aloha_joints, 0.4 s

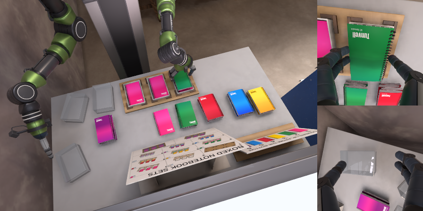R joints 32 -12 112 34 -55 111, 467 -421 161, 31 -29 -91, -91 -37 -19, 102, tips 0 -60 146, 12 59 147, -12 59 146. L joints -14 -27 112 -39 -96 -78, 265 244 61, -4 0 -100, 2 100 0, 78, tips 0 47 145, 12 -48 147, -12 -48 147. Torso joints 760. Base. Camera 755 26 881, -40 6 -91, 27 96 -6
[-0.243, -0.478, 1.962, -0.674, -1.682, -1.368, 0.62, 0.000, 0.047, 0.145, 0.012, -0.048, 0.147, -0.012, -0.048, 0.147, 0.566, -0.213, 1.960, 0.585, -0.964, 1.936, 0.81, 0.000, -0.060, 0.146, 0.012, 0.059, 0.147, -0.012, 0.059, 0.146, 0.760, 0.000, 0.000, 0.000]

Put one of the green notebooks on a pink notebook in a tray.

[-0.245, -0.468, 1.906, -0.671, -1.648, -1.339, 0.61, 0.000, 0.048, 0.145, 0.012, -0.049, 0.147, -0.012, -0.049, 0.147, 0.566, -0.213, 1.960, 0.585, -0.964, 1.935, 0.81, 0.000, -0.060, 0.145, 0.012, 0.059, 0.147, -0.012, 0.060, 0.146, 0.760, 0.000, 0.000, 0.000]
